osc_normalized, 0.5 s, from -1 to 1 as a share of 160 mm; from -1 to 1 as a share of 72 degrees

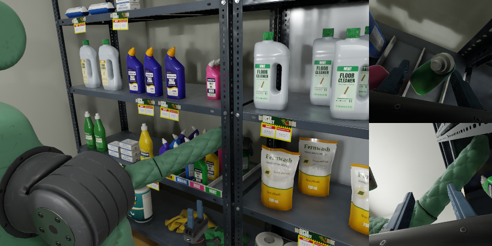R 683 -170 -1, 0 0 100, 99 -15 0, 55. L 1048 -264 93, 70 -6 -71, -8 -100 0, 70. Base. Camera -236 -583 642, 86 41 -29, 41 -91 -6

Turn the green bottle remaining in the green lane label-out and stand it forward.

[-0.002, 0.000, 0.002, 0.000, 0.000, 0.000, 0.00, 0.049, 0.002, -0.016, 0.002, -0.005, 0.016, 0.46, 0.000, 0.000, 0.000]
